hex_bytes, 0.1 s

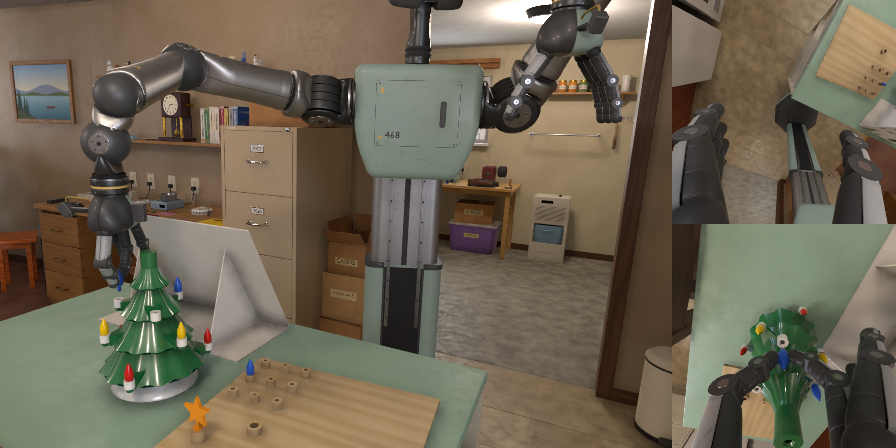R -381 268 802, 0 100 3, 3 -3 100, 9, tips 0 -15 144, 23 89 140, 0 12 147, -23 81 144. L 352 -31 764, 0 100 0, -100 0 9, 126, tips 0 76 145, 23 -74 147, 0 -74 147, -23 -74 147. Base. Camera 471, 0 20 98, 100 -2 0

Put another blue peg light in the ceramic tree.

80480081C7ED7F5800FFF800800800800800800800800800800800800800800800800800800000800800800800800800800800800800800800800800800
